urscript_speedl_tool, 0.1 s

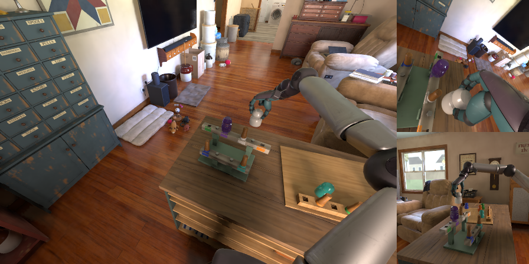R 280 440 587, 0 100 0, -60 0 80, 41, tips 15 20 124, 23 75 125, 6 75 125, -10 43 56, -22 42 51. Base. Camera 735, 0 69 72, 100 0 0

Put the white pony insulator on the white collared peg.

speedl(in_tool([0.080, 0.046, 0.016, -0.02, 0.01, -0.50]), a=5)
rq_move(186)
set_thumb([0.000, 0.000, 0.000])
set_index([0.000, 0.000, 0.000])
set_middle([0.000, 0.000, 0.000])
set_ring([0.000, 0.000, 0.000])
set_little([0.000, 0.000, 0.000])
set_base([0.000, 0.000, 0.00])
